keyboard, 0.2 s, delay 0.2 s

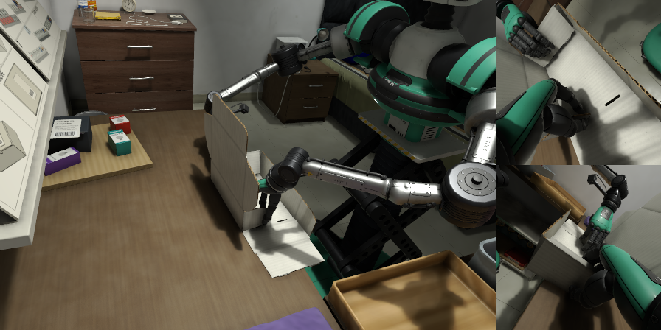R 25 610 879, 16 93 -32, 40 -36 -84, 25, tips 15 29 123, 21 69 126, 4 69 125, -13 69 122, -28 68 110. L 107 616 670, -5 97 -23, 41 -19 -89, 25, tips 16 -34 125, 20 -46 120, 4 -101 124, -13 -107 121, -28 -103 103. Base. Camera 1402, 6 56 83, 99 -11 0

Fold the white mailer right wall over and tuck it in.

R> a1 w1 k1 l1 x15 thumb 0 2 -2 middle 1 -1 0 L> x15
